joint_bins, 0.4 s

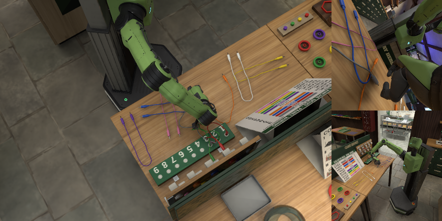R joints -51 126 80 86 1, 403 -353 862, 19 50 -85, -74 64 21, 9, tips 17 30 106, 18 64 107, 7 44 74, -10 41 66. Torso joints 552. Base. Camera 455 -1068 2512, -11 35 -93, 99 15 -6

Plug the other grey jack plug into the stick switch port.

137 103 138 116 97 24 128 128 128 128 128 128 128 128 128 128 128 128 128 128 128 128
